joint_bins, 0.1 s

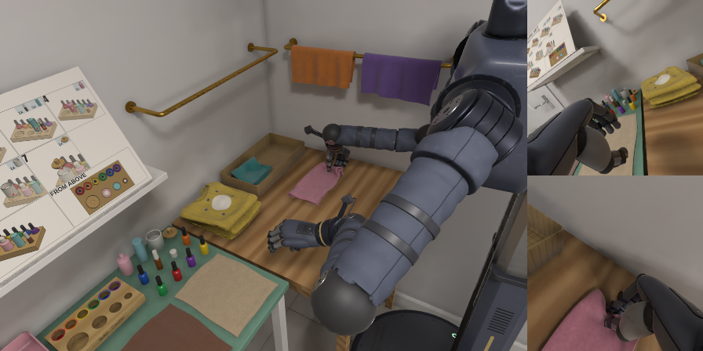R joints 12 13 -10 79 -17 -90 105, 494 -349 18, 13 9 -99, -8 -99 -11, 1, tips 16 33 125, 22 50 125, 2 49 125, -12 47 122, -27 49 109. L joints 35 56 -95 123 -32 -77 117, 425 207 138, 45 -7 -89, -88 -23 -42, 32, tips 15 -24 124, 21 -70 126, 4 -70 125, -13 -71 122, -28 -73 109. Torso joints 855. Base. Camera 95 819 858, 43 -70 -58, -88 -47 -8

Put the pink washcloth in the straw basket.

127 128 129 134 128 124 127 0 128 128 128 128 128 128 128 128 128 128 128 128 128 128 128 128 128 128 128 128 128 128 84 128 128 128 128 128 128 128 128 128 128 128 128 128 128 128 128 128 128 128
